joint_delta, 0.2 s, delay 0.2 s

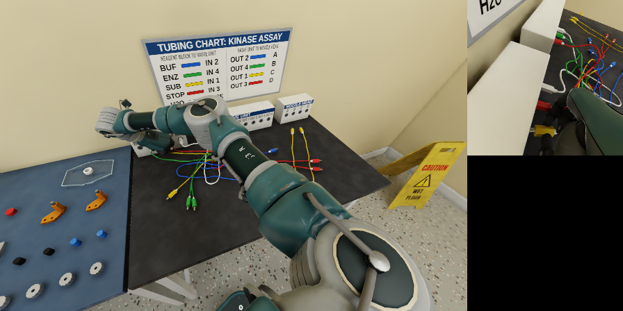R joints 89 14 -104 51 -108 101 -18, 683 -164 40, 31 -5 -95, -47 -87 -10, 0, tips 13 35 106, 19 55 108, 7 45 63, -10 43 56, -22 42 50. Torso joints 655. Base. Head -41 46. Camera 114 -53 528, 53 -45 -72, -65 -76 0

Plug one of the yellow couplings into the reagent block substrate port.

R500517501528500498509499t506521487i504481487m500499500r500500500l501500500 B500500500
